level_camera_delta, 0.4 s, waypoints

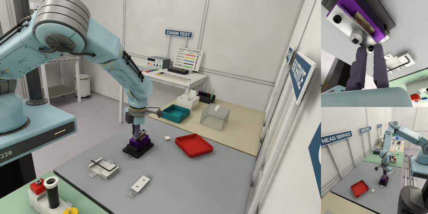R -56 406 660, 0 100 0, 52 0 -85, 12. Camera 498, 4 39 92, 99 -10 0

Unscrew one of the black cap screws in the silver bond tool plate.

R500498501500508500499
